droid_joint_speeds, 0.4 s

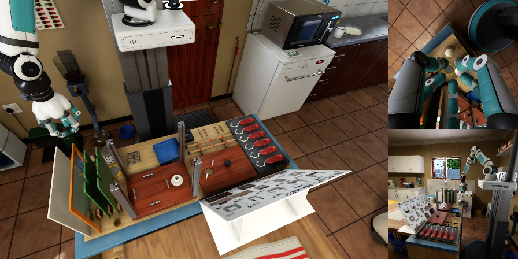R joints 48 37 114 0 29 -135, 374 -353 227, -1 0 -100, 6 100 0, 30, tips 0 -26 145, 20 -6 144, 13 17 144, -13 17 144, -20 -6 144. Torso joints 987. Base. Camera 940 -98 757, -60 25 -76, 35 94 4

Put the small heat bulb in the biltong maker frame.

[-0.06, 0.23, -0.10, 0.02, -0.13, 0.08, 0.81, 0.000, 0.003, 0.001, 0.000, -0.002, 0.001, -0.001, 0.000, 0.001, 0.001, 0.000, 0.001, 0.000, -0.002, 0.001, 0.000, 0.000, 0.000, 0.000]
